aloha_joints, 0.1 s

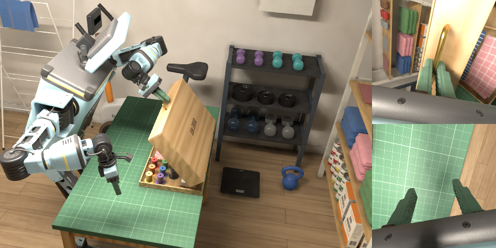R joints 109 95 -76 124 89 -85 5, 383 -460 183, 22 1 -98, 41 -91 9, 60. L joints 136 12 -85 115 -118 101 9, 484 -9 341, 78 1 -63, -63 0 -78, 8. Torso joints 427. Base. Camera 796 -1520 1280, -11 81 -57, 98 17 4
[2.367, 0.217, -1.487, 2.009, -2.055, 1.757, 0.157, 0.07, 1.900, 1.661, -1.326, 2.170, 1.559, -1.492, 0.082, 0.55, 0.427, 0.000, 0.000, 0.000]

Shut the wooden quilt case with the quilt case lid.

[2.395, 0.200, -1.551, 2.072, -2.013, 1.728, 0.261, 0.05, 1.899, 1.660, -1.328, 2.168, 1.558, -1.490, 0.081, 0.55, 0.427, 0.000, 0.000, 0.000]
